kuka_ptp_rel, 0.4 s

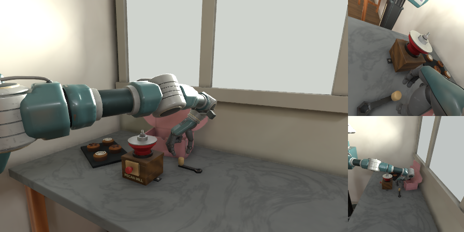R joints 94 25 -124 31 -32 102 49, 611 -243 68, 0 0 -100, -67 74 0, 45, tips 15 16 125, 24 77 125, 6 77 125, -10 41 66, -21 39 60. Torso joints 654. Base. Camera -106 -576 398, 87 44 -23, 46 -89 1

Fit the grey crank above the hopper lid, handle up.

PTP_REL {A1 -4.02, A2 -1.66, A3 0.42, A4 -4.45, A5 -0.46, A6 -0.46, A7 -2.71}
GRIP(30.8)
SET_thumb({thumb_x 0.1, thumb_y 3.9, thumb_z 0.1})
SET_index({index_x 0.0, index_y -5.6, index_z 0.0})
SET_middle({middle_x 0.0, middle_y -5.7, middle_z 0.0})
